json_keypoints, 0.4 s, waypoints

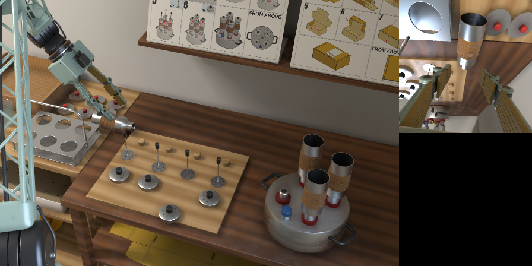R 797 213 107, 7 -62 -78, 99 -2 11, 70. Camera -392 -537 1145, 72 27 -64, 34 -94 0
{"arm": {"points": [788.4, 287.2, 200.5, 751.9, 213.9, 101.8, 841.6, 211.7, 111.6]}}

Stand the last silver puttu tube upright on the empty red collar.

{"arm": {"points": [795.5, 286.7, 133.5, 759.3, 214.0, 34.3, 848.9, 211.4, 44.5]}}
